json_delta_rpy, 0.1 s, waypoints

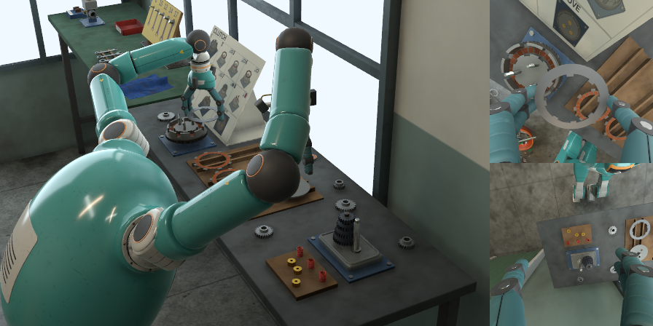R 398 -187 360, 0 0 -100, 0 100 0, 126, tips 0 -75 146, 12 74 147, -12 74 147. L 396 548 134, 1 0 -100, 68 -74 0, 100, tips 0 60 146, 12 -56 147, -12 -56 147. Base. Camera -108 -1412 1070, 27 83 -49, 94 -33 -4

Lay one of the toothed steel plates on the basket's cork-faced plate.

{"right": {"position": {"x": -0.3, "y": -0.1, "z": 0.1}}, "left": {"position": {"x": -28.0, "y": 41.4, "z": 0.0}, "rotation": {"roll": 0.0, "pitch": 0.0, "yaw": 1.0}, "grip": 0.67, "thumb": {"thumb_x": 0.0, "thumb_y": -6.1, "thumb_z": 0.4}, "index": {"index_x": 0.0, "index_y": 4.3, "index_z": 0.6}, "middle": {"middle_x": 0.0, "middle_y": 5.4, "middle_z": 0.1}}, "base": {"forward": 0.3, "left": -0.4, "turn_left": 0.0}}
